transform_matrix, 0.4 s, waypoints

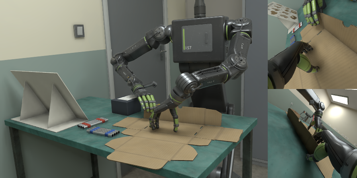R 413 -150 36, 35 36 -86, 62 60 50, 60, tips 15 10 124, 21 84 125, 4 84 125, -12 85 122, -28 87 109. L 550 -20 18, 2 1 -100, 13 99 1, 75, tips 15 -5 125, 21 -92 125, 4 -99 125, -12 -93 121, -27 -96 107. Base. Camera 1549 377 399, -86 -47 -19, -46 88 -6
right matrix: -0.700 0.621 0.353 0.413 0.714 0.601 0.360 -0.150 0.012 0.504 -0.864 0.036; gripper: 0.060; thumb: 0.015 0.010 0.124; index: 0.021 0.084 0.125; middle: 0.004 0.084 0.125; ring: -0.012 0.085 0.122; little: -0.028 0.087 0.109
left matrix: -0.991 0.132 0.017 0.550 0.133 0.991 0.010 -0.020 -0.016 0.013 -1.000 0.018; gripper: 0.075; thumb: 0.015 -0.005 0.125; index: 0.021 -0.092 0.125; middle: 0.004 -0.099 0.125; ring: -0.012 -0.093 0.121; little: -0.027 -0.096 0.107
base: 0.000 0.000 0.000

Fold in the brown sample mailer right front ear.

right matrix: -0.700 0.621 0.352 0.413 0.714 0.601 0.360 -0.149 0.012 0.503 -0.864 0.037; thumb: 0.015 0.009 0.125; index: 0.021 0.085 0.125
left matrix: -0.999 0.047 0.001 0.549 0.047 0.997 0.057 0.023 0.002 0.057 -0.998 0.029; gripper: 0.055; thumb: 0.015 -0.013 0.125; index: 0.021 -0.082 0.125; middle: 0.004 -0.087 0.125; ring: -0.012 -0.085 0.121; little: -0.028 -0.087 0.109
